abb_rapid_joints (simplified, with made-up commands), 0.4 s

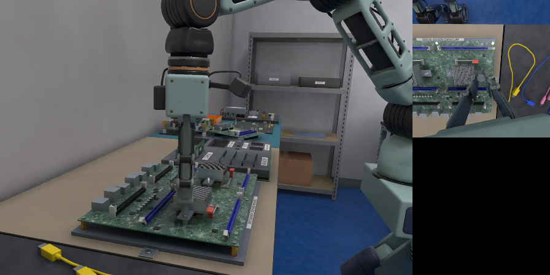R joints -17 37 30 79 -19 69 35, 486 336 66, 0 0 -100, -25 97 0, 21. Torso joints 271. Base. Camera 354 792 252, 21 -96 -21, -97 -22 3
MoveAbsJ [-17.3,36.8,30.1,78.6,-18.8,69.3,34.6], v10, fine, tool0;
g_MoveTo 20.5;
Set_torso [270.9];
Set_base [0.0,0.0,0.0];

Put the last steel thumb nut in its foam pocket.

MoveAbsJ [-10.3,40.2,42.3,78.2,-27.1,72.0,-15.3], v150, fine, tool0;
g_MoveTo 12.0;
Set_torso [271.8];
